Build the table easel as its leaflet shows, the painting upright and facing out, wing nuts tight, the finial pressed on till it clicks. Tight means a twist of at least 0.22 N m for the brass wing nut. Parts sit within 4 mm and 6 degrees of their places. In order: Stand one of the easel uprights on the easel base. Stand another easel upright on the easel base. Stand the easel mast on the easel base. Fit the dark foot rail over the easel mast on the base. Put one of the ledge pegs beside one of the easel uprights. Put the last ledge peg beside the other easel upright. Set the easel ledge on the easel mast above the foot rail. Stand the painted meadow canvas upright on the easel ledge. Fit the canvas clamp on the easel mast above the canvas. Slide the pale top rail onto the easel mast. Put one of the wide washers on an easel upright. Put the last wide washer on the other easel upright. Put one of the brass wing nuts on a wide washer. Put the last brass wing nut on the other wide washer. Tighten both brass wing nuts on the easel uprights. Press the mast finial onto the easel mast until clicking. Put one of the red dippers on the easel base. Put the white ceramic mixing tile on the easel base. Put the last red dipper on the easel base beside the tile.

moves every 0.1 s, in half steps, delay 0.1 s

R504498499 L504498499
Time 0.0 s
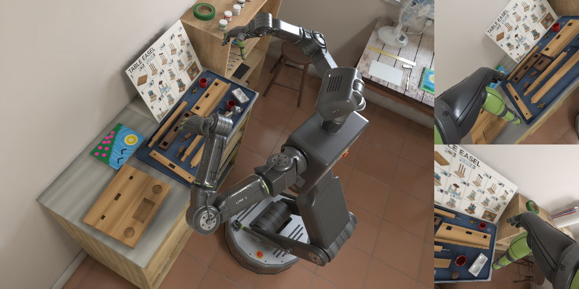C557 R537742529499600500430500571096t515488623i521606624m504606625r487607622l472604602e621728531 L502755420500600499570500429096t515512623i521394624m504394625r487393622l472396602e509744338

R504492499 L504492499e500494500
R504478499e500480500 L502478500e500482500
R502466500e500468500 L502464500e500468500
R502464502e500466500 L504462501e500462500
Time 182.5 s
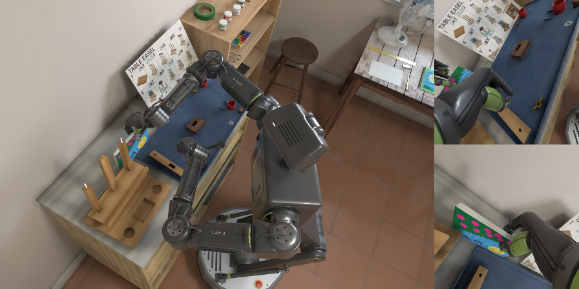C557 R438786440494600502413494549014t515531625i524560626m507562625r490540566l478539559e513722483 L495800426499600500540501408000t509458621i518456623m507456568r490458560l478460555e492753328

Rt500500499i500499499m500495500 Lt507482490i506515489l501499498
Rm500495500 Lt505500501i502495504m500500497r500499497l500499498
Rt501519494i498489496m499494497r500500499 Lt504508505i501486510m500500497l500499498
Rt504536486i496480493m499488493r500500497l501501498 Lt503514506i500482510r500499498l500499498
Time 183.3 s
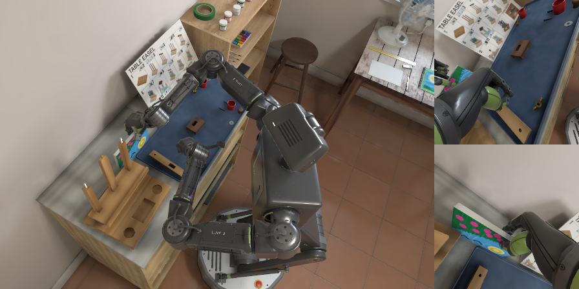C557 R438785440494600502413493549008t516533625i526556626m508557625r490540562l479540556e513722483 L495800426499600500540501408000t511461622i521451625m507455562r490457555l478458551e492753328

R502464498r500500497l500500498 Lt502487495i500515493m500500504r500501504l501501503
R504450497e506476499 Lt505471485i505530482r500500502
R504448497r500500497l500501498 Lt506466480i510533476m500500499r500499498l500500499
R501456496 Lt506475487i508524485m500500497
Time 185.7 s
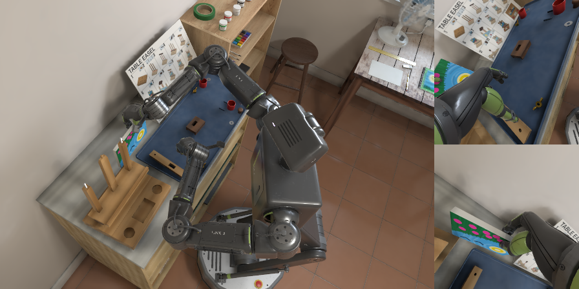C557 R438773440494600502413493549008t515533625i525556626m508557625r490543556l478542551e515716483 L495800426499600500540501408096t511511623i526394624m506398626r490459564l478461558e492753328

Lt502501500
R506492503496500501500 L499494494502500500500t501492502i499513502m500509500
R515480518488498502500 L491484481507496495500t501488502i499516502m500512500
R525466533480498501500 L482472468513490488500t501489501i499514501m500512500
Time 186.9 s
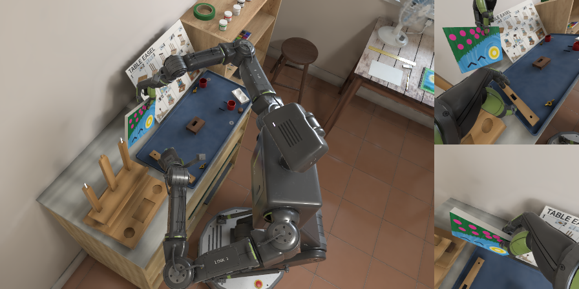C557 R450755458486588455411510545008t515533625i525556626m508557625r490543556l478542551e547725504 L482781405521591535562516423048t515486624i524423626m506423625r490460566l478461559e497756292

R516472514467498512500 L469456446521484479500t500499500i500501500m500501500r501500500
R513474508468498514500 L467456446523484479500t500499500r501500500
R512476500468500514500 L469456448524484481500i500499500r500500501
R509476495468500516500 L469456446522484481500r499500500
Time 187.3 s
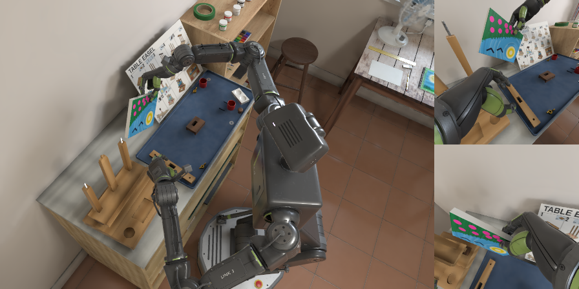C557 R452749460479573435410511542008t515533625i525556626m508557625r490543556l478542551e556729507 L475771394529579554573518435044t515483624i524424626m506424625r491460566l478461559e503757280

R508480487468498516500 L469456446524484481500
R507484479470498516500t510545474i492473485 L469458448524484481500
R509486473470498516500 L469456446523484479500
R507488465468498516500 L469456446523486479500
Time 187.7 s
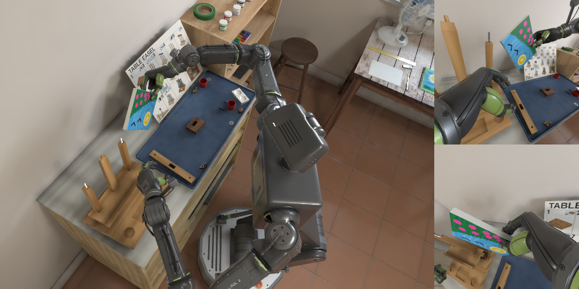C557 R453744457472552419408510538008t516533625i525556626m508557625r490543556l478542551e562732508 L467761383531563571584518448044t515482624i524424625m506424625r490460566l478461559e510758272

R506490457468498516500 L469456446524486481500
R507492449470498516500 L471456447522484481500
R510494438468496516500 L471456447524484481500
R511496430468496516500 L471458449524484481500
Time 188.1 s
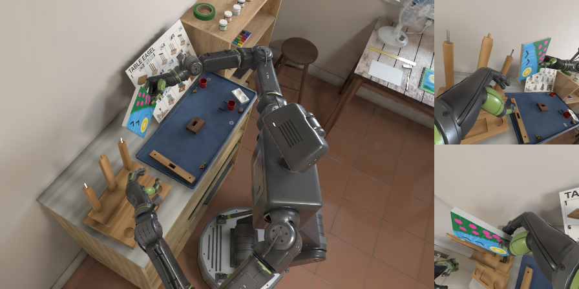C557 R454742446469527409406507534008t516533625i525556626m508557625r490543556l478542551e563734508 L460750371530544584591513461044t515482624i523424625m506424625r490460566l478461559e515759266

R514498420470496516500 L471460449522484481500e519494479
R514500409470498514500 L473460451522486481500
R515500403469498512500 L478464458518488484500
R519500401471498510500 L484472468515490488500
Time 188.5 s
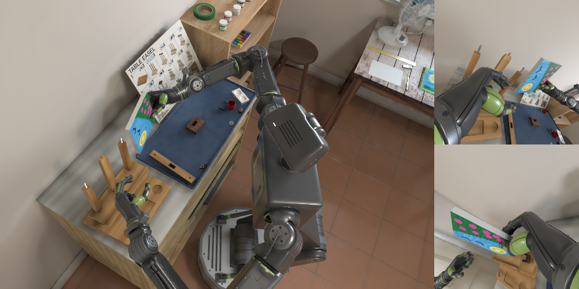C557 R457742428469502405405505531008t516533625i525556626m508557625r490543556l478542551e556735507 L454741361525525594596505473044t515482624i523424625m506424625r490460566l478461559e519758262

R521502400475498507500 L489480477511494492500
R520502409479498507500 L494488485507496495500
R518502423483498506500
R516502437486498504500e440508476
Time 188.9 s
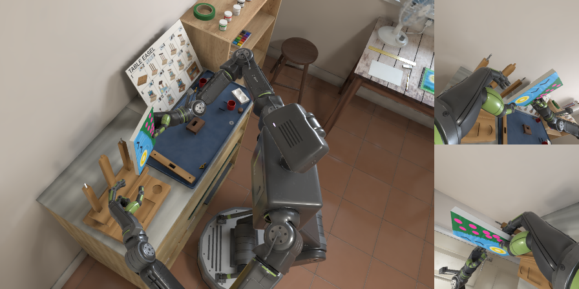C557 R461742408472483406404505528008t516533625i525556626m508557625r490543556l478542551e541738503 L451737357521517596598501478044t515482624i523424625m506424625r490460566l478461559e520758261

R512500456490498501500
R509498475494500501500
R507498489
hold
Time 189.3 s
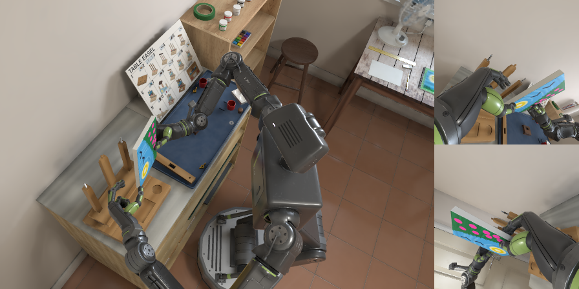C557 R463742399472477407404506527008t516533625i525556626m508557625r490543556l478542551e535739500 L451737357521517596598501478044t515482624i523424625m506424625r490460566l478461559e520758261

hold
hold
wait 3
L502496500
hold
